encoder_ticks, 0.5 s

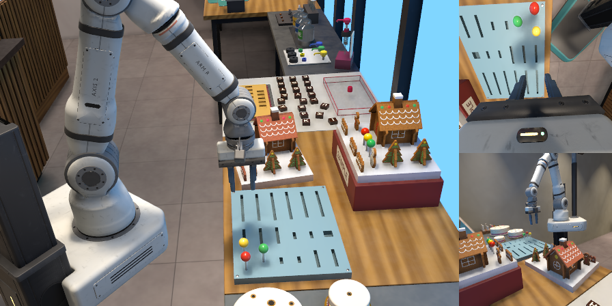R joints 41 10 136 1 34 -84, 321 -222 153, 0 1 -100, -68 73 0, 39. Torso joints 506. Base. Camera -428 -853 874, 63 56 -54, 64 -77 -6
2510,2162,3600,2057,2429,1087,39,506,0,0,2048

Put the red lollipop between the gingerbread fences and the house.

2730,2236,3621,2042,2335,903,39,506,0,0,2048
